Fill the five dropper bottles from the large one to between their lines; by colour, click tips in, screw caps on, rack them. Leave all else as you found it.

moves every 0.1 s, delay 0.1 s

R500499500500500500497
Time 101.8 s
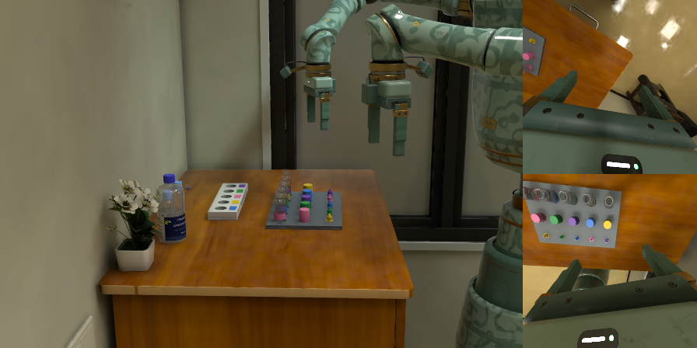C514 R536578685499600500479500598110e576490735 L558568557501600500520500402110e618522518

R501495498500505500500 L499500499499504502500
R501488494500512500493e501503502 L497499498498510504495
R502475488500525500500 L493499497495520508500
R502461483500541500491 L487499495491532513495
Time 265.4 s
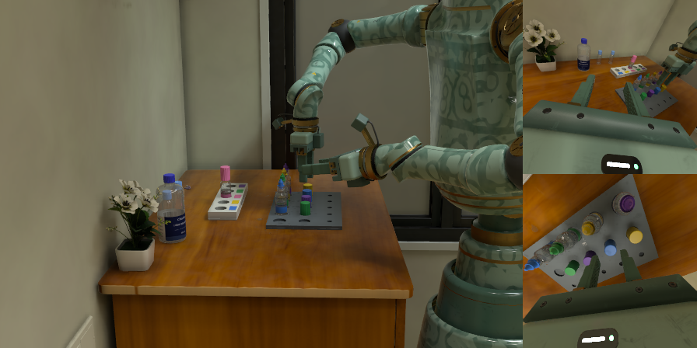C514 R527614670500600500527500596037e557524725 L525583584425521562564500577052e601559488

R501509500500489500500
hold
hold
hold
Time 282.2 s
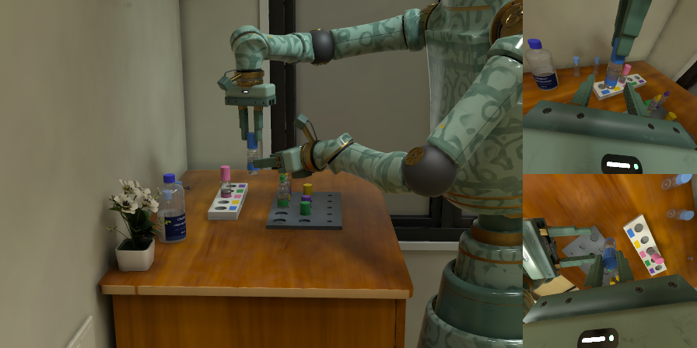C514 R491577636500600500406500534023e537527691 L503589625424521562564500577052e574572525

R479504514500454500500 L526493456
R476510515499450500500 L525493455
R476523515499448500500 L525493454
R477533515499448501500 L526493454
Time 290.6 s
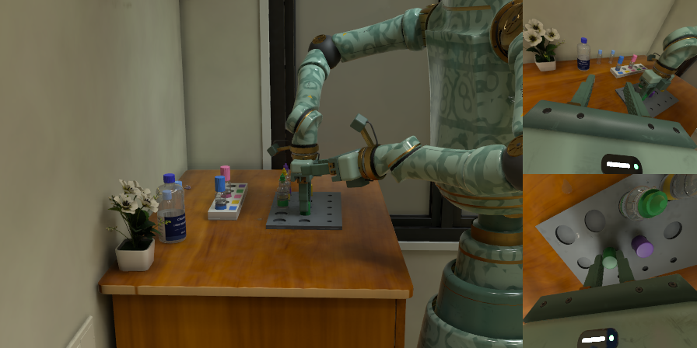C514 R524623643500600500526500597023e543532702 L525583585425521562564500577052e600559488

hold
hold
R500498501500500500490
R500496501
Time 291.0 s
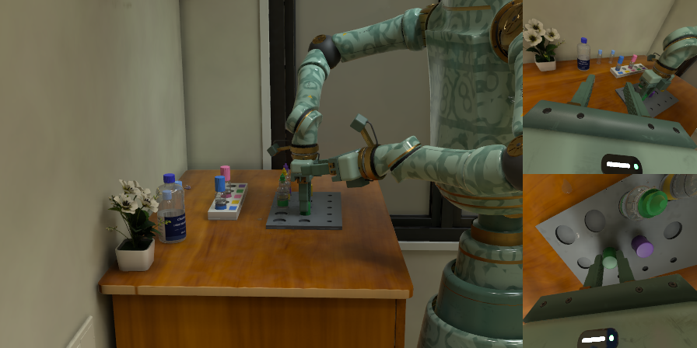C514 R524623643500600500526500597023e543532702 L525583585425521562564500577052e600559488

R500496500
R500495500
R500491500
R499484502
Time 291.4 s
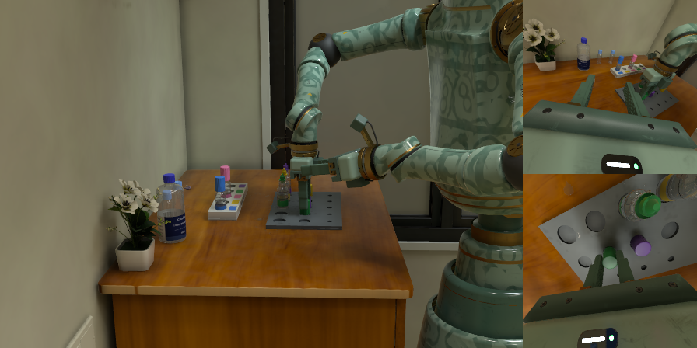C514 R524620643500600500526500597023e543531703 L525583585425521562564500577052e600559488

R494471507
R488460512
R483456518
R480457522
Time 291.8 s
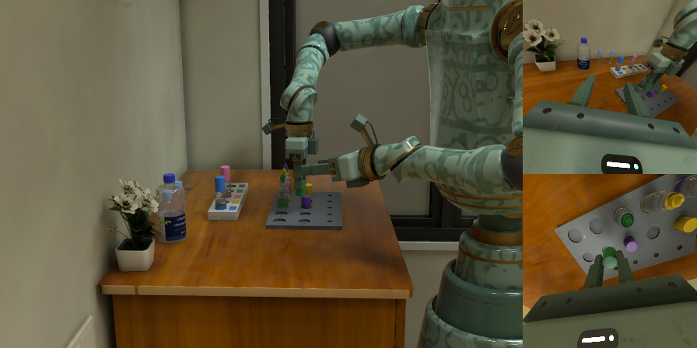C514 R519605648500600500526500597023e544521709 L525583585425521562564500577052e600559488

R479469523
R481482522
R486496516
R491504510
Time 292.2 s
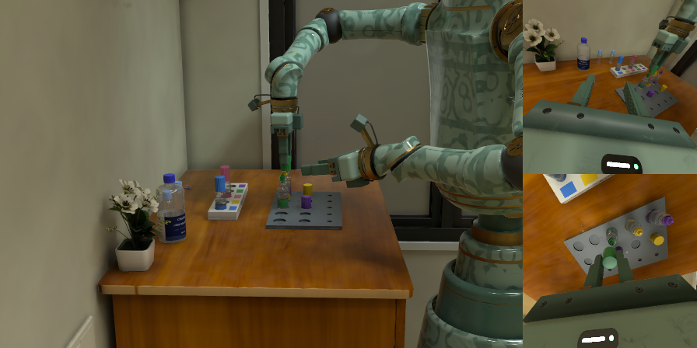C514 R511596657500600500526500597023e547515714 L525583585425521562564500577052e600559488

R496505505
hold
R501500500
hold
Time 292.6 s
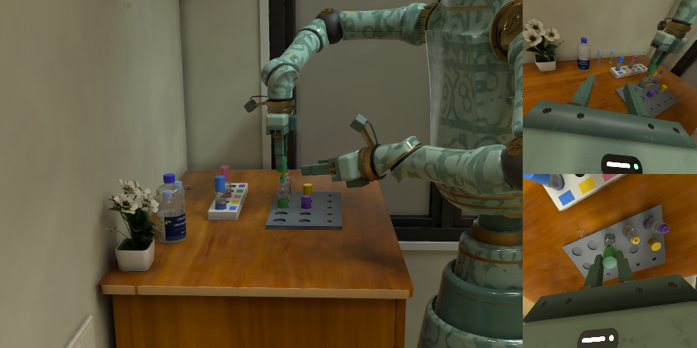C514 R510597658500600500526500597023e547516714 L525583585425521562564500577052e600559488

hold
hold
hold
R500502500
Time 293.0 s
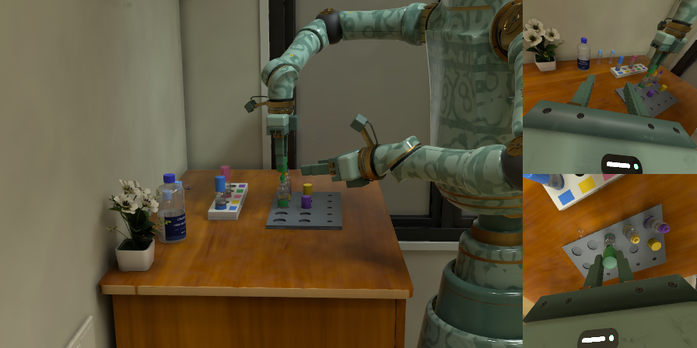C514 R511597658500600500526500597023e547516714 L525583585425521562564500577052e600559488

R501504500
R501507500
R501509499
R501510500
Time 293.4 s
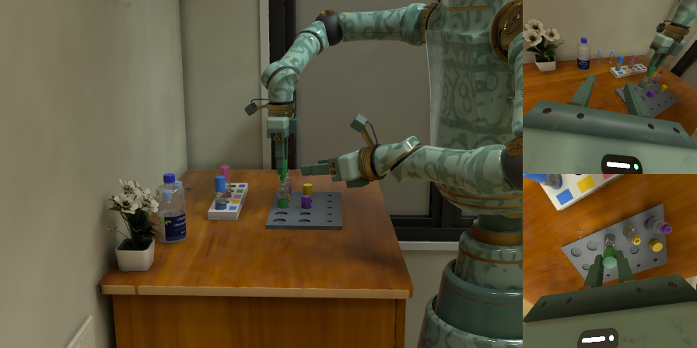C514 R511600658500600500526500597023e547517714 L525583585425521562564500577052e600559488

R501509500
R501507500
R500505500
R500502500
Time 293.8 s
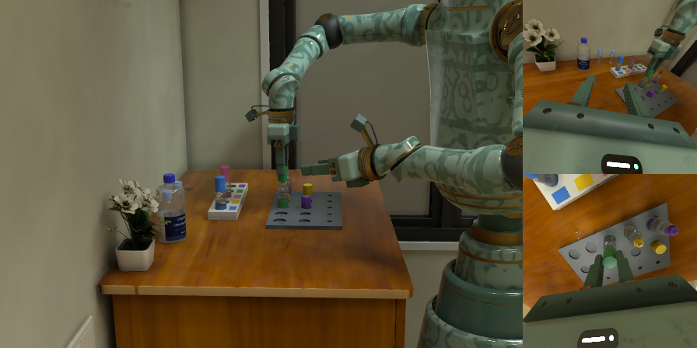C514 R511604658500600500526500597023e547519713 L525583585425521562564500577052e600559488

hold
hold
hold
hold
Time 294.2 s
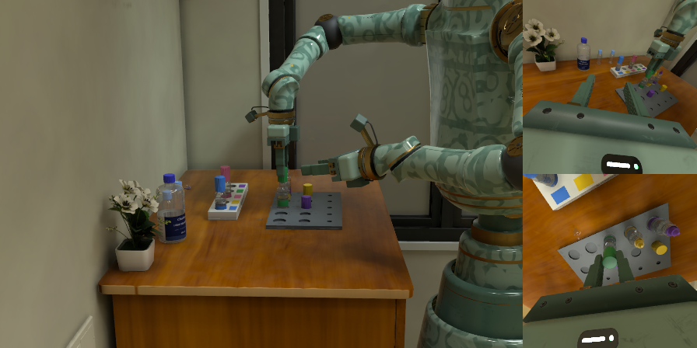C514 R511604658500600500526500597023e547519713 L525583585425521562564500577052e600559488

R500502500
R501504500
R501507500
R500508500
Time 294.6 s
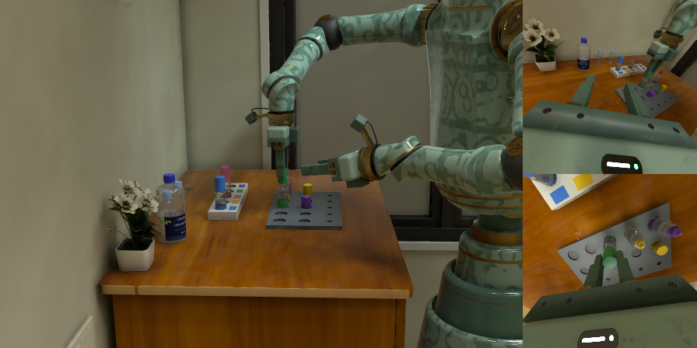C514 R511605658500600500526500597023e547520713 L525583585425521562564500577052e600559488

R500507500
R500509501
hold
R500509501500504500500
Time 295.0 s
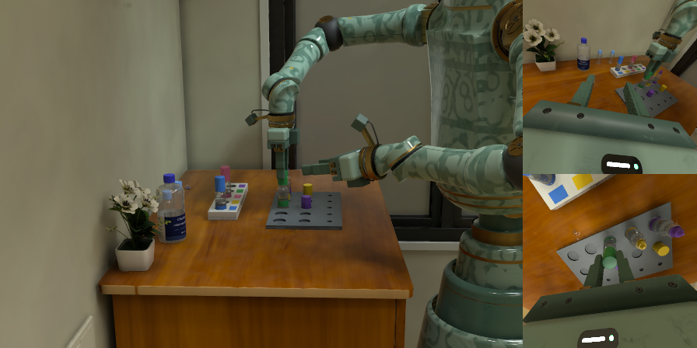C514 R511606658500600500526500597023e546521712 L526583585424521562564500577052e600559488

R500509501500523500500
R501509501500544501500
R501509501501554501500
R500509501501556500500
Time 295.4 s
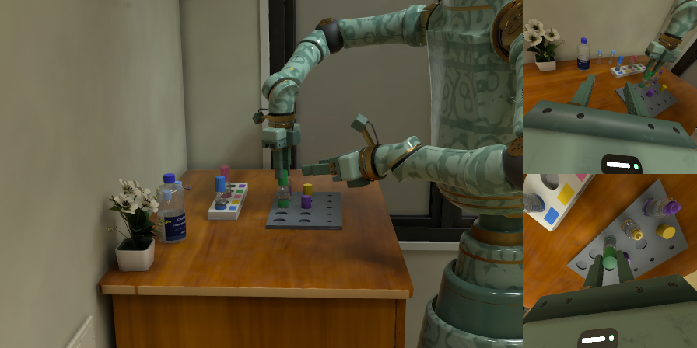C514 R511606658500600500572500570023e547523713 L526583585425521562564500577052e600559488

R500509501500557500500
R501509502500557500500
R501509502500556500500
R501508501501556500500
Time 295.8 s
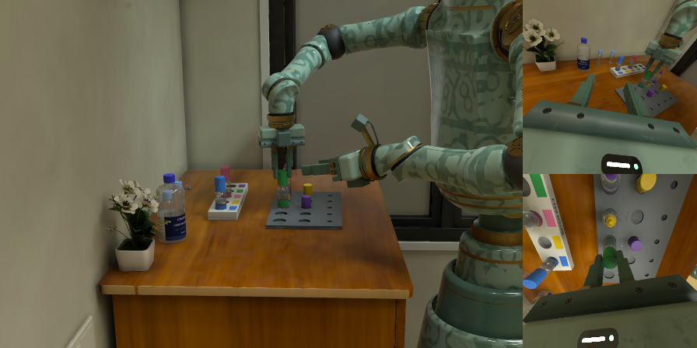C514 R511606658500600499600500493023e549528714 L526583585425521562564500577052e600559488

R501508501501557500500
R501508501501557500500
R501508501501556500500
R501508501501556500500
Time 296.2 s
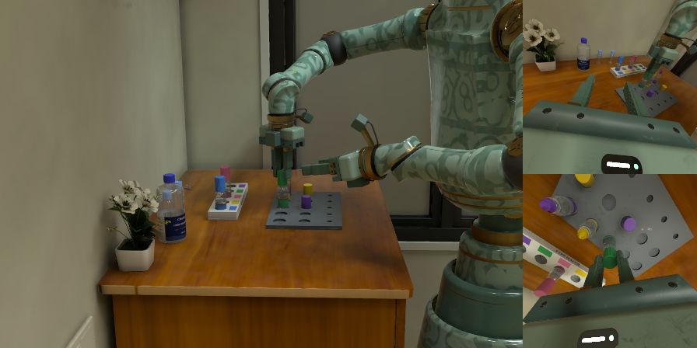C514 R511606658500600500569500428023e550531715 L525583585425521562564500577052e600559488

R501508501500557499500
R501508501500557499500
R501508501500556499500
R502508501501557500500
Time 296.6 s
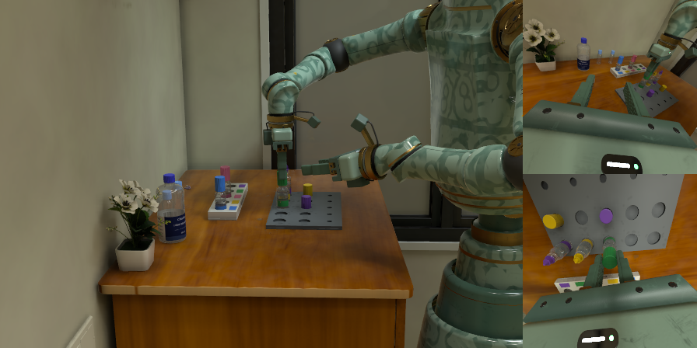C514 R510606658500600500483500401023e552537715 L525583585425521562564500577052e600559488

R502508501501557500500
R501507501500556499500
R501507501500557499500
R501507500500557499500
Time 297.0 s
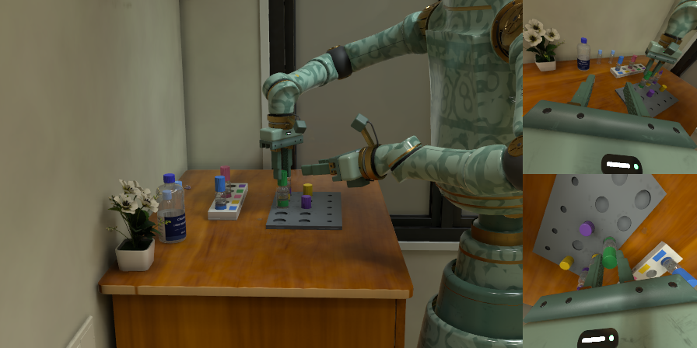C514 R510606658500600500415500447023e554542715 L525583585425521562564500577052e600559488

R501507500500556499500
R501507500500556500500
R501507500500556500500
R501507500500553500500
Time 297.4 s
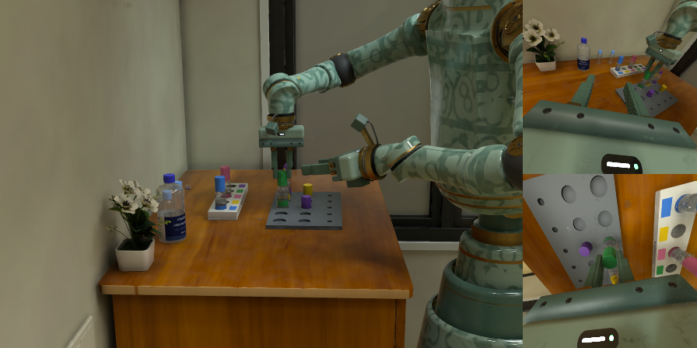C514 R511606658499600500404499527023e556547714 L525583585425521562564500577052e600559488

R501507500500534499500
hold
hold
hold
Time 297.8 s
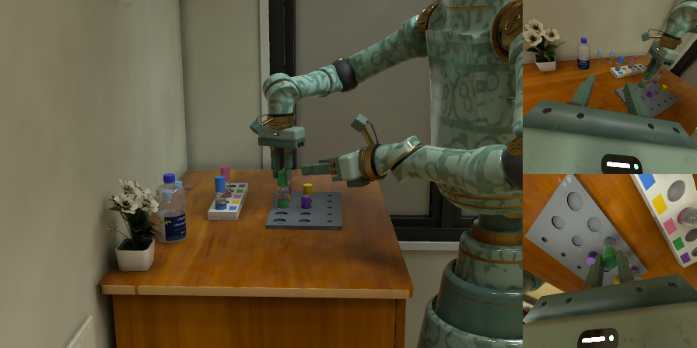C514 R511606658500600500416500554023e557549713 L525583585425521562564500577052e600559488

hold
hold
R501505500
R501502500
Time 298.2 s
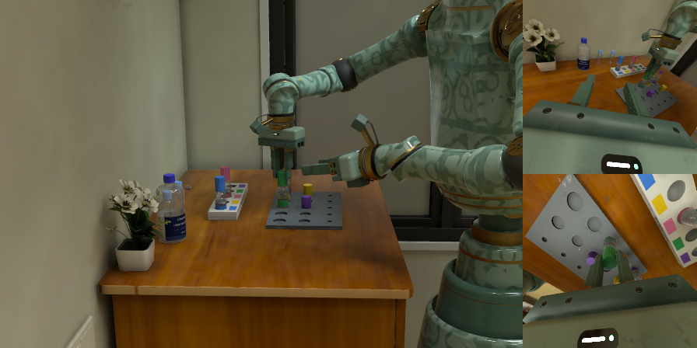C514 R511606658500600500416500554023e557549713 L525583585425521562564500577052e600559488

R501500500
R501497500500499500500
R501491499500493500500
R499483499500484500500
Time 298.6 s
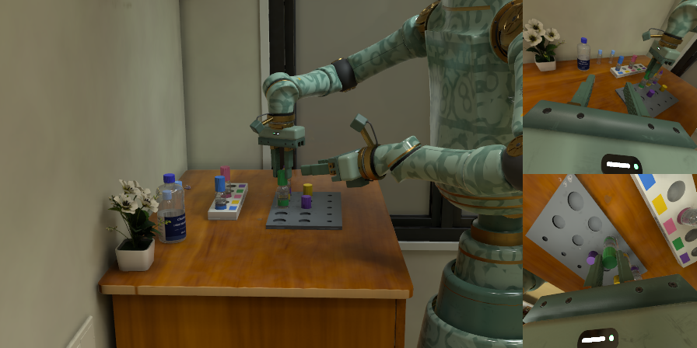C514 R511605658500600500414500550023e556548714 L525583585425521562564500577052e600559488

R496469496499468500500
R494457492499455500500
R492451487500447500500
R490452485500443500500 L500500502
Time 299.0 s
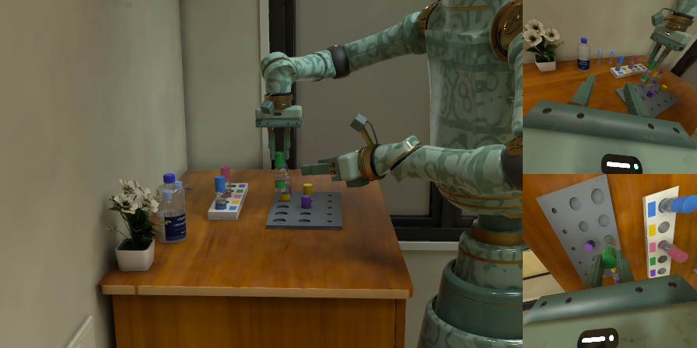C514 R508588655500600500400500491023e550536713 L525583585424521562564500577052e600559488

R488463484500442500500 L495501509
R489476484499442499500 L490503518
R489488484499442500500 L484504529
R489496485499442501500 L479505538
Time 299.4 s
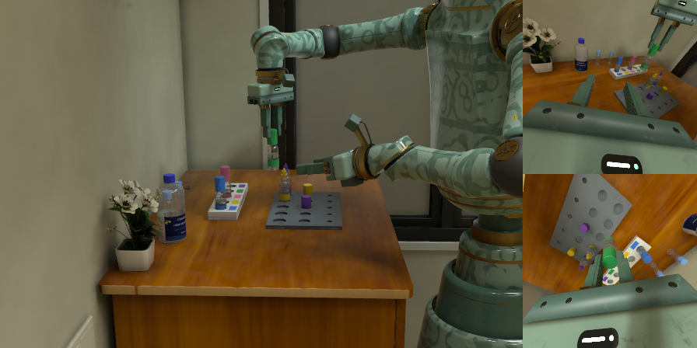C514 R503577648500600500442500418023e544524707 L521584593425521562564500577052e594563494

R489500485499441500500 L477505542
R489500484499441500500 L478505542500500500500
R489499484499442501500 L478505541
R490499484499442501500 L478505542
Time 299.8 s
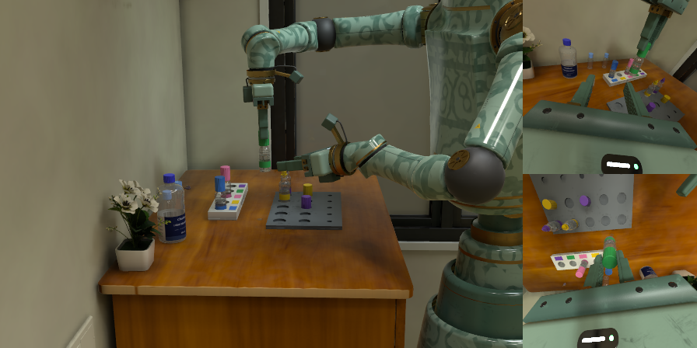C514 R499577642501600500516500401023e541520702 L512586609425521562564500577052e584568506

R490500485500444500500 L478505542
R490500486500449500500 L478505540
R493499490499462500500 L482504533
R496499494499476501500 L488503524
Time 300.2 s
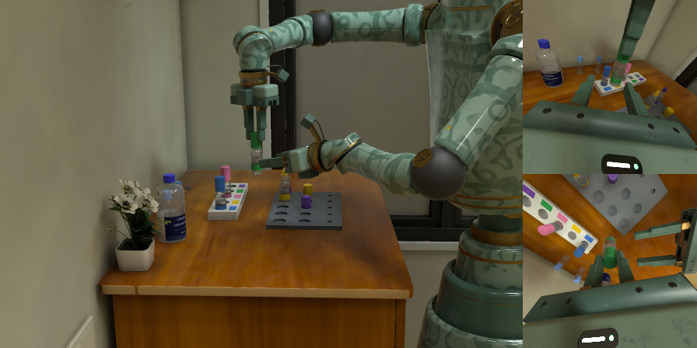C514 R494577635501600500584500445023e537515693 L502589628425521562564500577052e573571528

R499499497500488501500 L495501512
L499500503
hold
hold
